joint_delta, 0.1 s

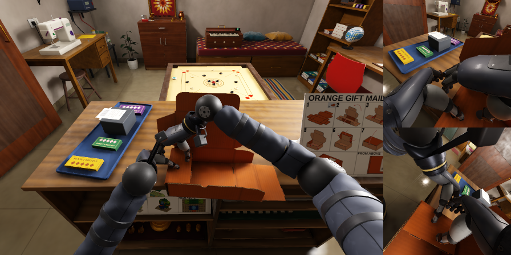R joints 65 16 -62 87 79 -74 -25, 519 60 98, 0 0 -100, 6 100 0, 70, tips 15 4 125, 21 89 126, 4 89 125, -13 90 121, -27 91 108. L joints 17 11 -31 126 -12 -95 95, 522 99 76, 47 -46 -75, -63 -77 9, 96, tips 23 10 122, 21 -106 124, 4 -106 125, -13 -106 122, -28 -103 103. Torso joints 614. Base. Head 0 40. Camera 134 1 555, 77 0 -64, 0 -100 0

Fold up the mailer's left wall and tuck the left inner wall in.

R472504490499484522487495t500501500i500498500m500497500r500497500l500497501 L496504490493490506499500t490498500i500500500m500500500r500501500l500498500 B500500500
